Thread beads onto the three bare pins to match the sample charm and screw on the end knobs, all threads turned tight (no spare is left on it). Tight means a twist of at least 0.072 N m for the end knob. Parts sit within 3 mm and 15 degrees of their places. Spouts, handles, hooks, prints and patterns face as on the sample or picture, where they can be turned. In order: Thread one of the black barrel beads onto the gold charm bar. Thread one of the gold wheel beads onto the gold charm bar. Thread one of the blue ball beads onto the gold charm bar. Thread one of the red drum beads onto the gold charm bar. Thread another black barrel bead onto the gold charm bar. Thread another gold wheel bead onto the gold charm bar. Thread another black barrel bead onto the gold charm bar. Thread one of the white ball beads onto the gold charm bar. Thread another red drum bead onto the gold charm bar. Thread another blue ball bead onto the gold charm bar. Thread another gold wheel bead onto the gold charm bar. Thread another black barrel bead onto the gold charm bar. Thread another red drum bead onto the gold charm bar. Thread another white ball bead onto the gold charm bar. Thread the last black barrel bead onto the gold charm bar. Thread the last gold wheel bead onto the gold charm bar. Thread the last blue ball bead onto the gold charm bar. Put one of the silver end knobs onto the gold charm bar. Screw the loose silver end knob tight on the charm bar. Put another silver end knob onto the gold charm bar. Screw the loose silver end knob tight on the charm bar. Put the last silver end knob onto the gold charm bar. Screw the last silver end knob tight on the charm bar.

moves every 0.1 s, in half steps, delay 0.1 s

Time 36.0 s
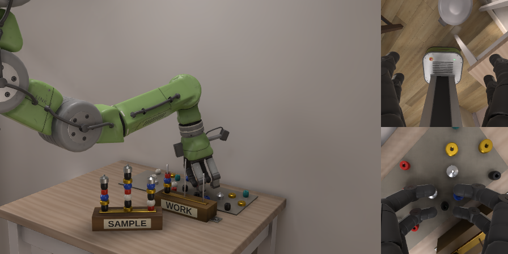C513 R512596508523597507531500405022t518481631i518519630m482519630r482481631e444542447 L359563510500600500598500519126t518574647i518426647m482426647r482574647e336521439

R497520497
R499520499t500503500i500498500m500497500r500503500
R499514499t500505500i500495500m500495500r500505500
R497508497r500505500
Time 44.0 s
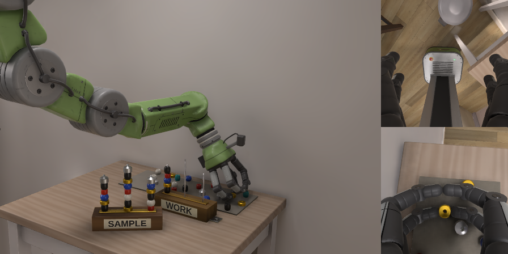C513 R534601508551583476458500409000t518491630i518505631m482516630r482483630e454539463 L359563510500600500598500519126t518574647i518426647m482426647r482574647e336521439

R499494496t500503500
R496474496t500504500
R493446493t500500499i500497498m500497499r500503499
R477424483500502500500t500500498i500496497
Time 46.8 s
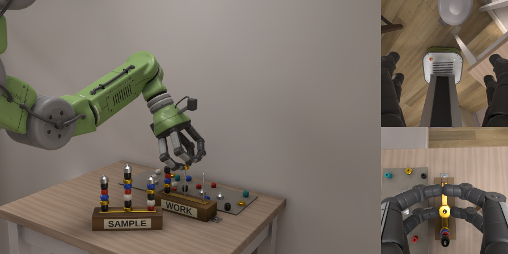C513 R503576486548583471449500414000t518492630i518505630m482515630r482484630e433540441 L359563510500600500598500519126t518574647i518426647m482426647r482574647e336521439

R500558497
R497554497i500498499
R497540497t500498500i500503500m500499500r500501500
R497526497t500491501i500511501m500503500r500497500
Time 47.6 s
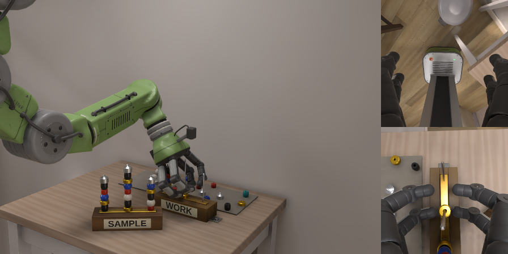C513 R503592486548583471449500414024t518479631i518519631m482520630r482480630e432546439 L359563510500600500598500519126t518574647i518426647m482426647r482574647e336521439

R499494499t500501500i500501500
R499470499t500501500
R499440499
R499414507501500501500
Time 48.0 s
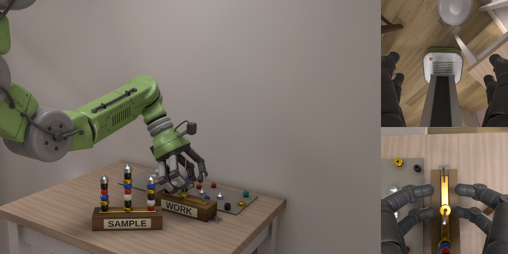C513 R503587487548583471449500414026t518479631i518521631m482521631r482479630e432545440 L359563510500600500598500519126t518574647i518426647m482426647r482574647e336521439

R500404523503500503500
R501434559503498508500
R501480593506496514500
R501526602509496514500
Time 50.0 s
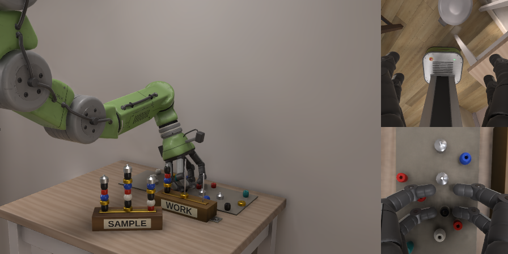C513 R504601516537590480453499412020t518483631i518518631m482518631r482482631e443543461 L359563510500600500598500519126t518574647i518426647m482426647r482574647e336521439

Ri500495500m500495500r500505500
Rt500503500i500495500m500495500r500505500
Rt500503500i500495500m500495500r500505500
Rt500504500i500495500m500500499r500499500
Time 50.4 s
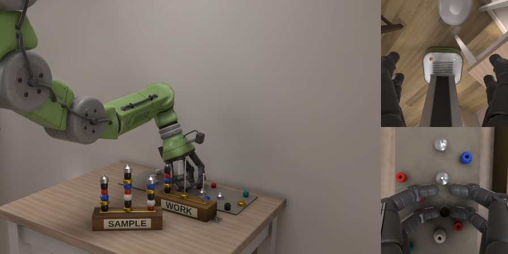C513 R504601516537590480453500412010t518486631i518513631m482514631r482486631e443543461 L359563510500600500598500519126t518574647i518426647m482426647r482574647e336521439

Rt500504499i500495500r500499499
Rt500504499i500495500
Rt500504500i500495500
R497494497t500504500
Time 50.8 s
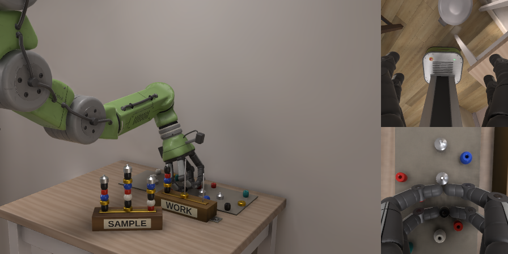C513 R504601516537591480453499412000t518491630i518507631m482514630r482485631e443543461 L359563510500600500598500519126t518574647i518426647m482426647r482574647e336521439

R497470494t500504500
R498442490t500500499i500498499m500499500r500501500
R498418470500502500500t500500498i500496497m500497499r500503499
R499402449500504500500
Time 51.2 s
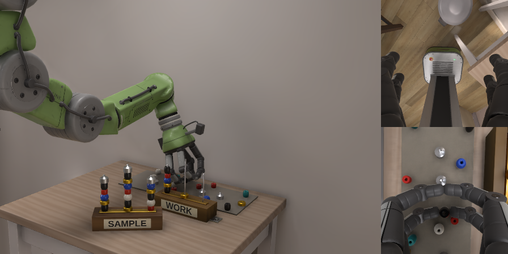C513 R504593514537591480453500412000t518492631i518506632m482514630r482485631e442542460 L359563510500600500598500519126t518574647i518426647m482426647r482574647e336521439

R499402429500504500500t500502499i500495498m500497499r500504499
R499412418500504500500i500496498m500497499
R499426415497506500500
R500442419
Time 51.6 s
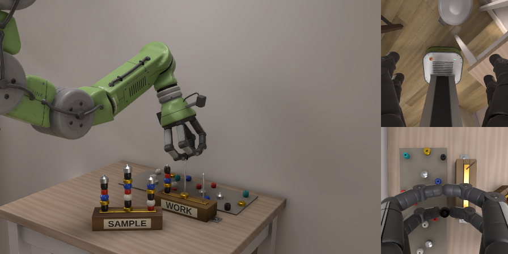C513 R503573499537591480451501413000t518492630i518505631m482513630r482486631e440538451 L359563510500600500598500519126t518574647i518426647m482426647r482574647e336521439

R501464434497504500500
R499484452
R500496475
R500500489
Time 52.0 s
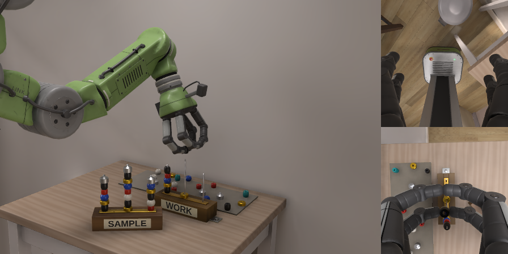C513 R504566487537591479449500414000t518492631i518505631m482513630r482486631e436535443 L359563510500600500598500519126t518574647i518426647m482426647r482574647e336521439

hold
Rt500501499i500497498
hold
R499504499
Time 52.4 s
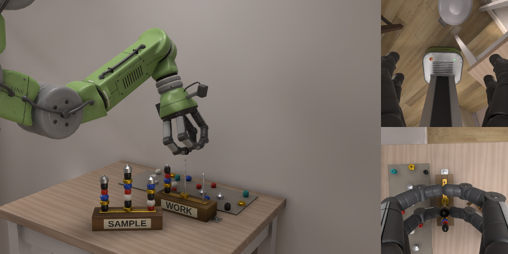C513 R504567486537590478449500414000t518492630i518504631m482513630r482486631e436535442 L359563510500600500598500519126t518574647i518426647m482426647r482574647e336521439

R499512499
R499512499
R497512497i500498498
R497510497
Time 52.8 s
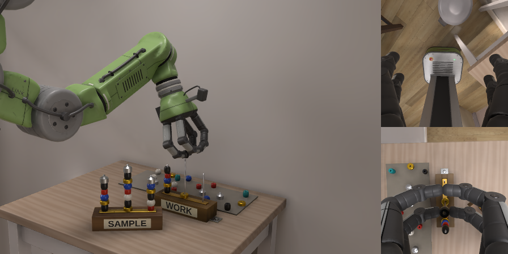C513 R504569486537590478449500414000t518492630i518504631m482513630r482486631e436536442 L359563510500600500598500519126t518574647i518426647m482426647r482574647e336521439

R499512496
R500520497
R499530499
R497542497
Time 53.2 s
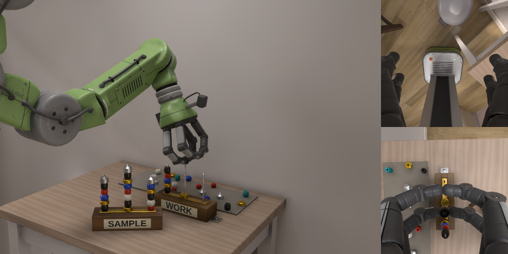C513 R504573486537590478449500414000t518492630i518505630m482513630r482486631e436538442 L359563510500600500598500519126t518574647i518426647m482426647r482574647e336521439

R499552499
R499554499
R497552497
R499542496t500499500i500500499m500499499r500501499
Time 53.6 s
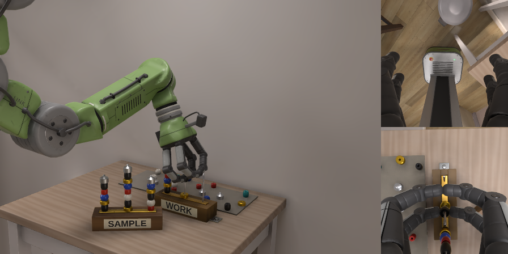C513 R504585486537590478449499414000t518492630i518505630m482513630r482486631e435543441 L359563510500600500598500519126t518574647i518426647m482426647r482574647e336521439

R500528497t500493501i500509501m500503500r500497500
R499514499t500487501i500516501m500507500r500493500
Rt500488500i500516500m500508500r500493500
Rt500492500
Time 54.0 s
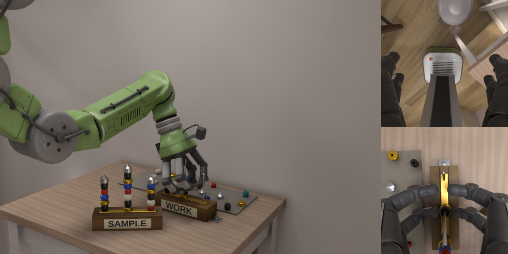C513 R504591486537590478449500414016t518483631i518515631m482517630r482482631e434546440 L359563510500600500598500519126t518574647i518426647m482426647r482574647e336521439

Rt500497500i500505500
Rt500500499i500501500m500501500
R497476497t500501500
R499448499t500501500
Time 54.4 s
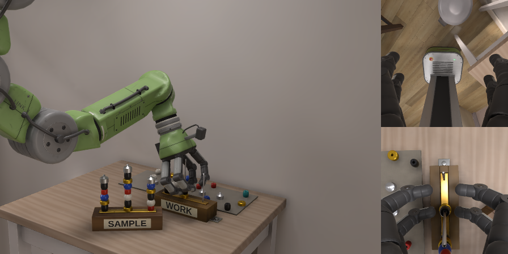C513 R504590486537590478449500414028t518478630i518522630m482522630r482479631e434546440 L359563510500600500598500519126t518574647i518426647m482426647r482574647e336521439

R496422510500494500500
R490406527499484499500
R480428561499466496500e502468524
R470470597497446494500e495486526
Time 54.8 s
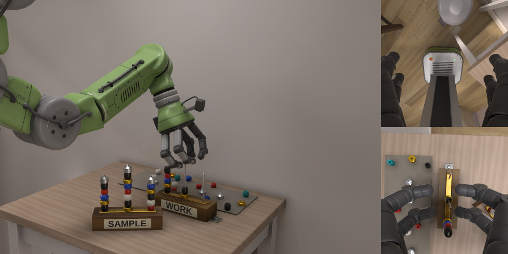C513 R502573491540590482457500410027t518479631i518522630m482522630r482479631e435540442 L359563510500600500598500519126t518574647i518426647m482426647r482574647e336521439

R466502612498436493500
R463520612500434492500
R462528611501434493500
R460532609504436493500
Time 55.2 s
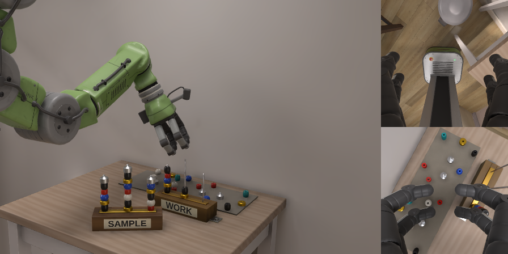C513 R495574516549587501503499400027t518479631i518522630m482522630r482479631e434540447 L359563510500600500598500519126t518574647i518426647m482426647r482574647e336521439

R460538607504436493500
R460546604504436493500
R463550598506442494500
R466552587507450496500
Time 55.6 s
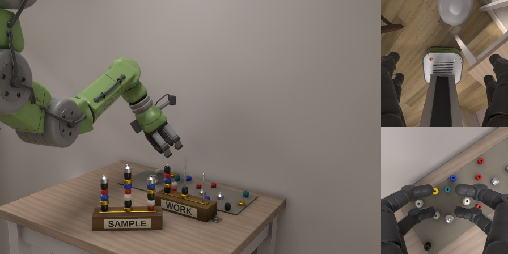C513 R487583541547585524548498412027t518479631i518522630m482522630r482479631e433543453 L359563510500600500598500519126t518574647i518426647m482426647r482574647e336521439

R474550561507462498500
R484544537507474498500
R493528516
R496512501503496500500
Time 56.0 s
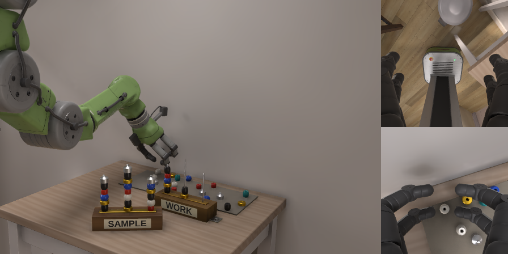C513 R482593554541583538568499427027t518479631i518522630m482522630r482479631e433545456 L359563510500600500598500519126t518574647i518426647m482426647r482574647e336521439

hold
R500498497
hold
hold
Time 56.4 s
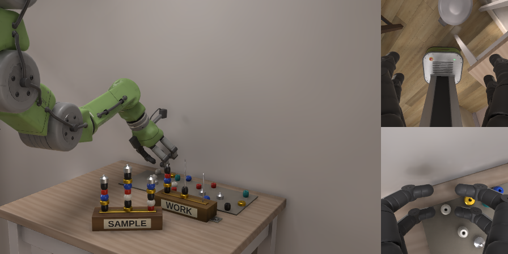C513 R482594554541583539569500428027t518479631i518522630m482522630r482479631e433546456 L359563510500600500598500519126t518574647i518426647m482426647r482574647e336521439

R500508497
R501518496
R503522497
R499520499t500503500i500497500m500498500r500503500
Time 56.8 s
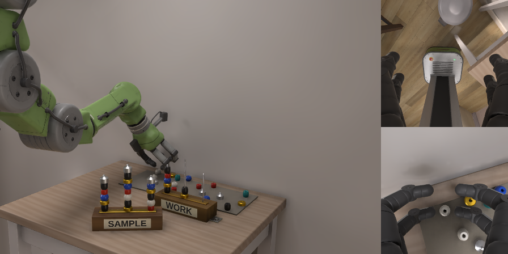C513 R483597553541583539569500427027t518479631i518522630m482522630r482479631e433546456 L359563510500600500598500519126t518574647i518426647m482426647r482574647e336521439

R499514499t500505500i500495500m500495500r500505500
R499508499r500505500
R497504497t500503500i500495500m500495500r500505500
R497500497t500503500i500495500m500495500r500505500
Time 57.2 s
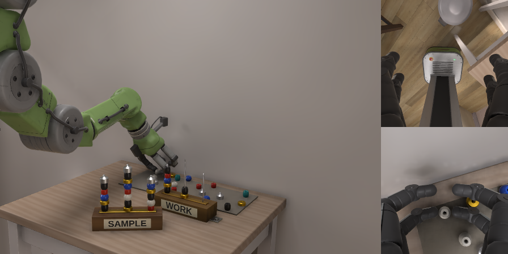C513 R483600554541583539569500427018t518483631i518517630m482518630r482483631e433547456 L359563510500600500598500519126t518574647i518426647m482426647r482574647e336521439

Ri500495500m500495500r500505500
Rt500503500i500495500m500500501r500501500
Rt500503500i500495500m500501500r500500499
Rt500504500i500495500r500500499
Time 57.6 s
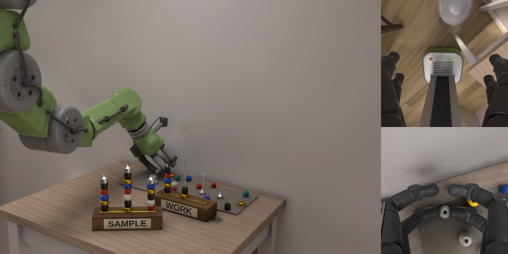C513 R483600554541583539569500427009t518486631i518512630m482516631r482485631e433547456 L359563510500600500598500519126t518574647i518426647m482426647r482574647e336521439

Rt500504500i500495500
Rt500504500i500495500
Rt500504500i500496500
R500490494500502500500t500504500
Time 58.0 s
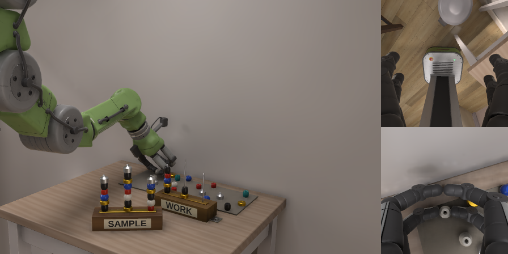C513 R483601554541583539569500427000t518491631i518506631m482516631r482485631e433547456 L359563510500600500598500519126t518574647i518426647m482426647r482574647e336521439

R503470486500506500500t500504500
R510452470500516500500t500500499i500498499m500497499r500502499
R519442443500532500500t500500498i500496497m500496498r500504498
R527444420500546500500t500501497i500495497m500495498r500505498
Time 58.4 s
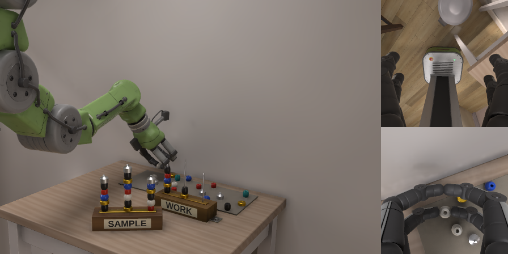C513 R484594549544583535562500421000t518492631i518506631m482516631r482485631e433546454 L359563510500600500598500519126t518574647i518426647m482426647r482574647e336521439

R530446412500552500500
R530448409499552499500t500502499r500504499
R528452408499552499500
R530454406497554500500
